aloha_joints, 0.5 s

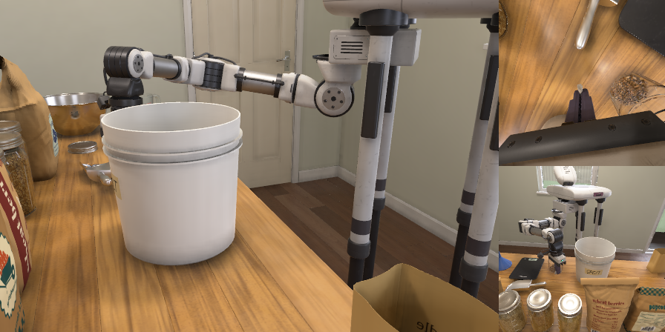R joints -10 98 -81 85 96 -96 -82, 584 467 83, 1 7 -100, -4 -100 -7, 2. Torso joints 622. Camera -15 1154 387, 38 -86 -33, -91 -41 -1
[-0.175, 1.706, -1.415, 1.485, 1.673, -1.672, -1.426, 0.02, 0.622]

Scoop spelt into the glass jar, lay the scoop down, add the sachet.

[0.045, 1.842, -1.266, 1.908, 1.581, -1.645, -1.522, 0.00, 0.622]
